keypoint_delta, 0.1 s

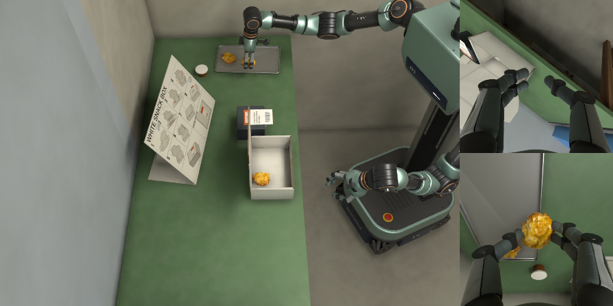R -9 1514 1483, -10 100 -1, -1 -1 -100, 42, tips 0 -29 145, 12 30 146, -12 30 146. L 274 1458 805, -54 79 28, 29 49 -82, 25, tips 0 22 145, 12 -20 147, -12 -20 147. Base. Camera 2368, -5 83 55, 100 6 0

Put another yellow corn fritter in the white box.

R505487449494500481495499512t500503499i500497499m500497499 L500500500499498503502502496t500500499i500500500m500500500 B500500500
